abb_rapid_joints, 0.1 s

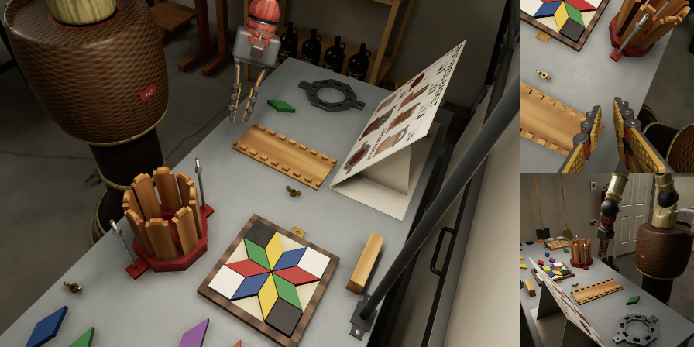R joints -10 34 4 116 -35 37 -82, 529 -9 183, -5 -36 -93, -84 -49 23, 19. Torso joints 356. Base. Camera 908 -548 719, -33 57 -75, 84 53 3
MoveAbsJ [-9.8,34.4,4.2,116.0,-34.7,36.9,-82.3], vmax, fine, tool0;
g_MoveTo 19.4;
Set_torso [356.0];
Set_base [0.0,0.0,0.0];

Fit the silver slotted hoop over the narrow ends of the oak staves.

MoveAbsJ [-14.0,37.0,3.5,112.8,-27.1,35.8,-95.0], vmax, fine, tool0;
g_MoveTo 45.4;
Set_base [-0.1,0.2,0.0];
